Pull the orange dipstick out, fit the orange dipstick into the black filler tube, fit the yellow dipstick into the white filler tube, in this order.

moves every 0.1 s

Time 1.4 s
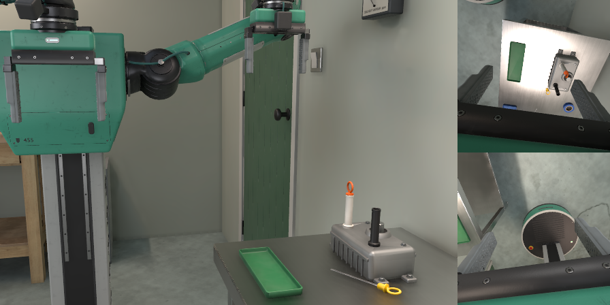C510 R434518416500600500403500477110e341469427 L524501495500600500597500524110e535461587

R499499501 L499499501500500500494
L502501500
L507505498500500500484
L516512494
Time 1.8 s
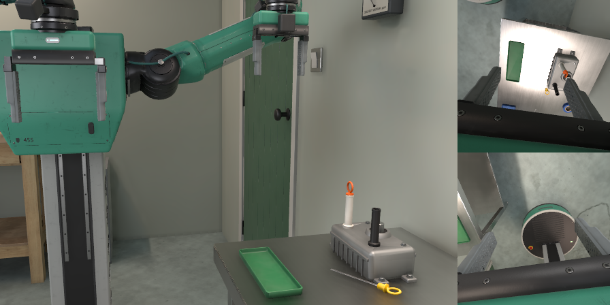C510 R434518416500600500403500477110e342469427 L527502494500600500597500524089e535462586

L526520490500500500481
L533529487
L537537486500500500484
R498499501 L537544486
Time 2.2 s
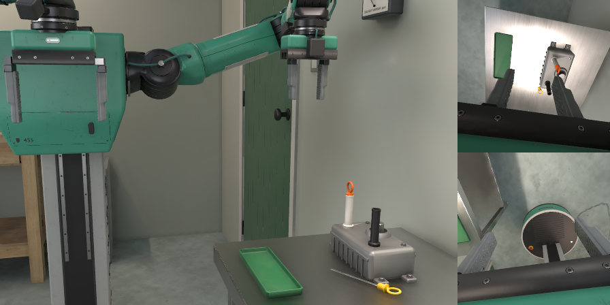C510 R434519416500600500403500477110e342469427 L542517488499600500597501524053e540469582

L535547487499500499486
L533549487
L531549488500500499490
L528548490500500499500
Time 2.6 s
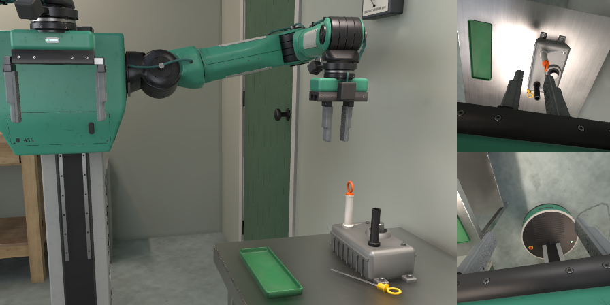C510 R434518416500600500403500477110e341469427 L557539482499600501597501524029e545481576

L523543491499500499497
L516532494
L510520496
L505510499
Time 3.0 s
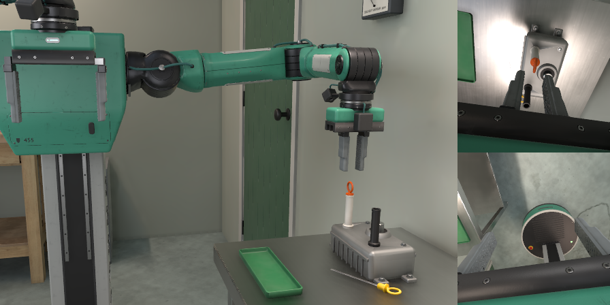C510 R434518416500600500403500477110e341469427 L564552480500600500597500524026e547491572

hold
hold
hold
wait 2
L497497502
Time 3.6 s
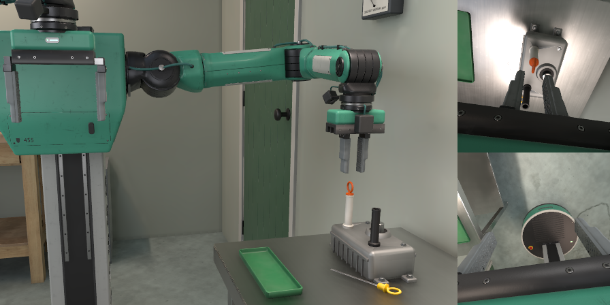C510 R434518416500600500403500477110e341469427 L565553480500600500597500524026e548492572

hold
hold
hold
hold
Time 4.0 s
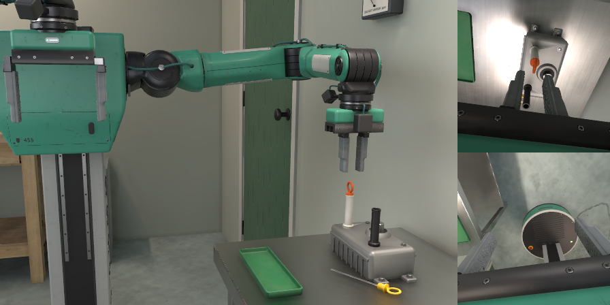C510 R434518416500600500403500477110e341469427 L564552480500600500597500524026e547491572

L499503502
L499507502500500500495
L498512503
L498517503500500500497
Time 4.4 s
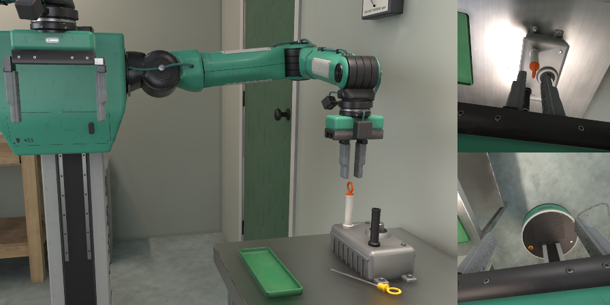C510 R434518416500600500403500477110e341469427 L564557480500600500597500524018e547491572

L499518502
L499516502
L499512501
L498508501
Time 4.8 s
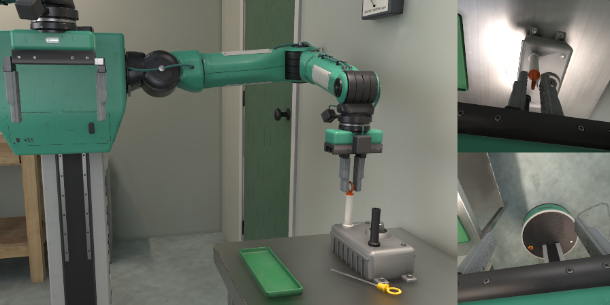C510 R434518416500600500403500477110e341469427 L564564480500600500597500524018e548493571

L498504501
L499500501500500500497
L499498502500500500497
L499498502
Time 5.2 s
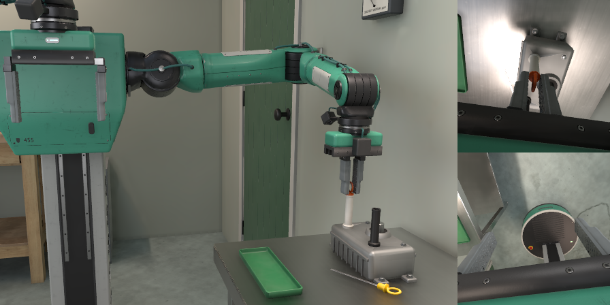C510 R434518416500600500403500477110e341469427 L564564480500600500597500524015e548493571

hold
hold
L499499501500500500485
hold
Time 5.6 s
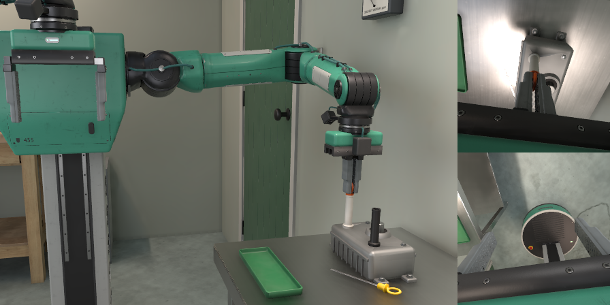C510 R434518416500600500403500477110e341469427 L564564480500600500597500524004e548493571

hold
hold
L498499501500500500500
L498496501
L498489501
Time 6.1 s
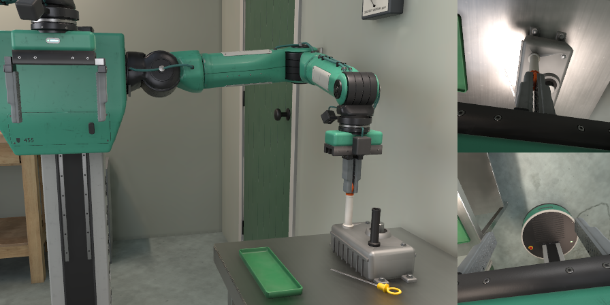C510 R434519416500600500403500477110e341469427 L564564480500600500597500524004e548493571

L498479501
L498469502
L499461502e499494502
L500454502e500498499
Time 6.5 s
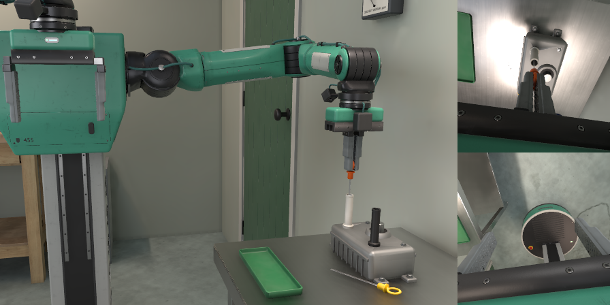C510 R434518416500600500403500477110e341469427 L564549480500600500597500524004e547489572

L499450502e500500499
L500453500e500490493
L501461495e498473488
L501467490e496463484
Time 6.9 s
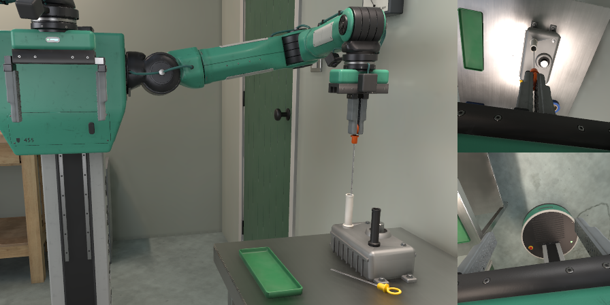C510 R434518416500600500403500477110e341469427 L565530478500600500597500524004e546483571

L503478481e493455476
L505491470e489448463
L507499463e490458455
L508504463e495480456
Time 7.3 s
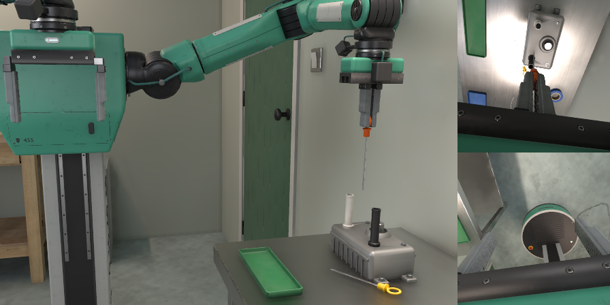C510 R434518416500600500403500477110e341469427 L568527465500600501597500524004e543463557

L508508467e497492460
L506507477e497496470
L502503487e498498480
L500500495
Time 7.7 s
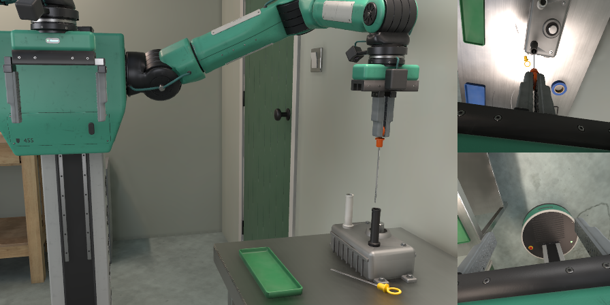C510 R434519416500600500403500477110e341469427 L570530455500600500597500524004e542461544

hold
hold
hold
L499503501501500500500
L500507500
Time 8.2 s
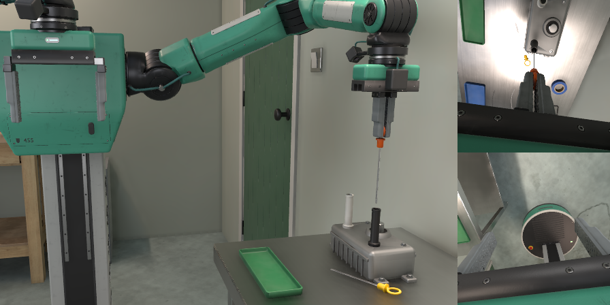C510 R434518416500600500403500477110e341469427 L570531455500600500597500524004e541461543

L500510500501500500500
L499514501
L499518501
L499523501
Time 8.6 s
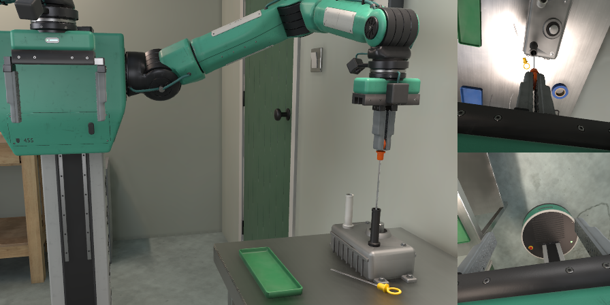C510 R434518416500600500403500477110e341469427 L571537455500600501597500524004e542463542

L498530501
L498535501
L499534501
L499529501
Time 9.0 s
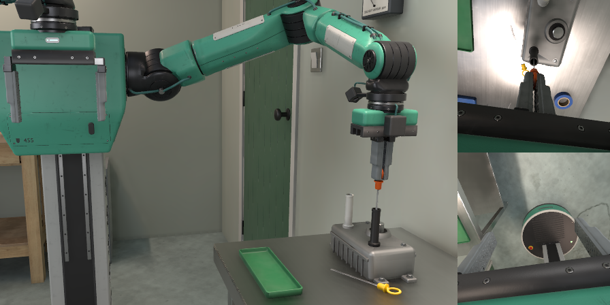C510 R434518416500600500403500477110e341469427 L571552455500600502597500524004e544467539

L499520501
L498511501
L498504501
hold
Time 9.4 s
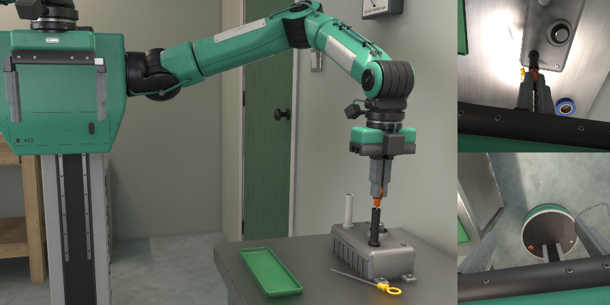C510 R434518416500600500403500477110e341469427 L570559455500600501597500524004e544470538

L499498501
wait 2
L498500501
L498503502
L498504502
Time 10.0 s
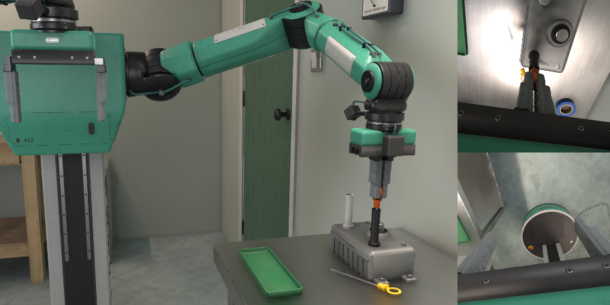C510 R434518416500600500403500477110e341469427 L570560455500600501597500524004e544470538

L499504501
L499504501
L499505501
L499505501
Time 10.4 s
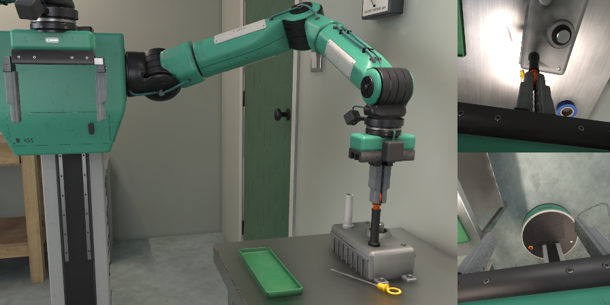C510 R434518416500600500403500477110e341469427 L570562455500600501597500524004e545471537

L499504501
L499504501
L499504501
L499507501
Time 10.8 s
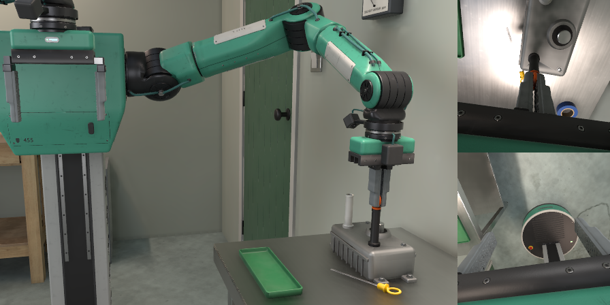C510 R434518416500600500403500477110e341469427 L570564455500600501597500524004e545471537

L499509501
L499511501
L500499501
hold
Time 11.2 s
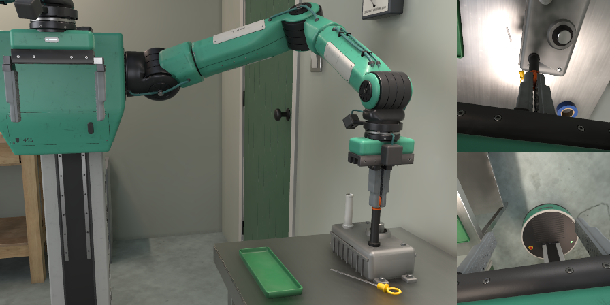C510 R434518416500600500403500477110e342469427 L570564455500600501597500524004e545471537

hold
L499499500
hold
hold
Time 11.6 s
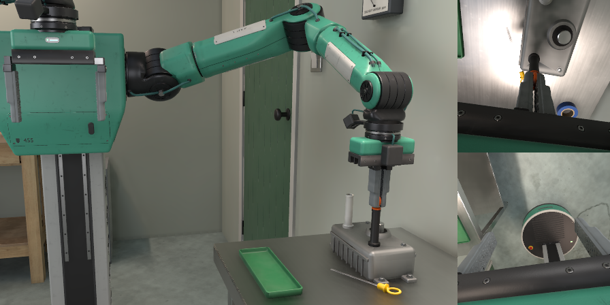C510 R434518416500600500403500477110e341469427 L570564455500600501597500524004e545471537

L499498501
L499497501
hold
hold
L499497500500500500522
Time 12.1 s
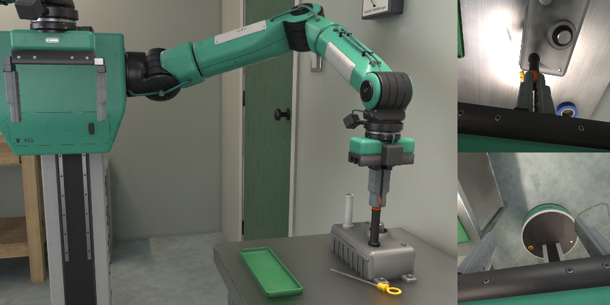C510 R434518416500600500403500477110e341469427 L570564455500600501597500524004e545471537

hold
hold
hold
hold
hold
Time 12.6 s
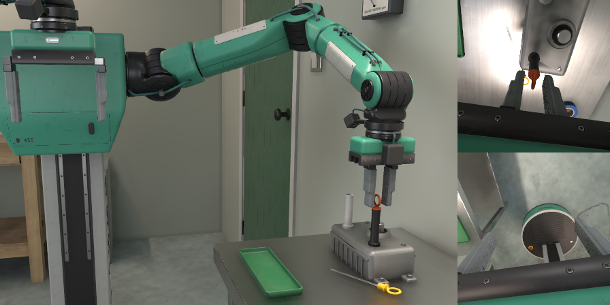C510 R434518416500600500403500477110e341469427 L570564455500600501597500524026e545471537

L499492502
L499485501
L498475499500506500500
L498468497500514501503
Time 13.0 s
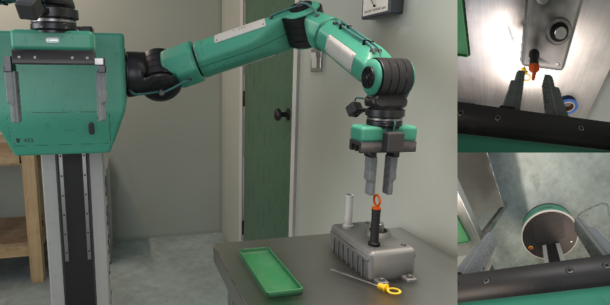C510 R434518416500600500403500477110e341469427 L570556454500600501599500517026e544470538

L499470494499523502500
L500478492498531502500
L500483491498535502500
L500484490499535502500
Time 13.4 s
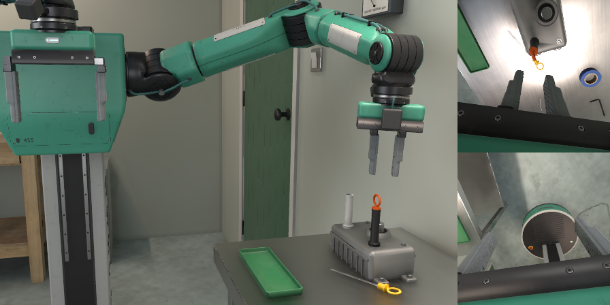C510 R434518416500600500403500477110e341469427 L571547450496600500596504471029e544469538

L499483490499535502500
L499483491498535503504
L500483491498536503500
L500483491498535502500
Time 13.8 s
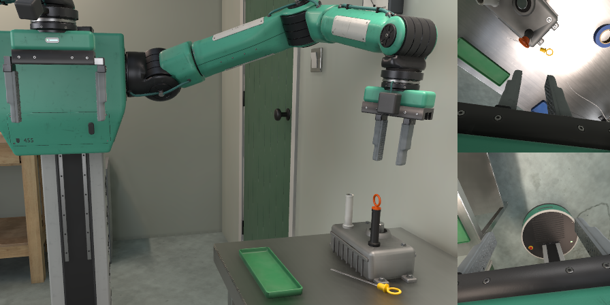C510 R434518416500600500403500477110e341469427 L571540446492600501567506426033e543469533

L499483491498535502500
L499483491499535502503
L500483491498536502500
L500484491498535502500
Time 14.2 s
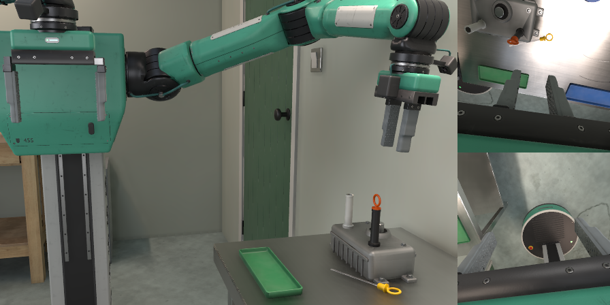C510 R434518416500600500403500477110e341469427 L572533441490599503519505402036e542469527

L500483491498535502500
L500483491498535502503
L500483492499535502500
L500483492499535502500
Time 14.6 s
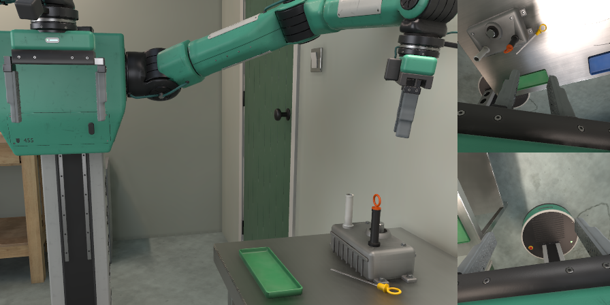C510 R434518416500600500403500477110e341469427 L572527437489599507472504404039e539468520

L499485492498532502500
L499487494498528502500
L500490496499520501500
L500493498500512501500
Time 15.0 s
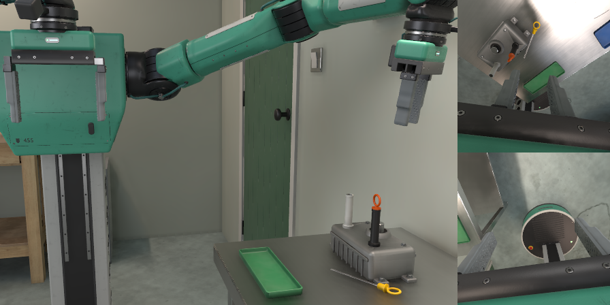C510 R434518416500600500403500477110e341469427 L573522434490599510434501425039e537468514

L498496499500506500500
hold
hold
hold
R499500501 L499500502
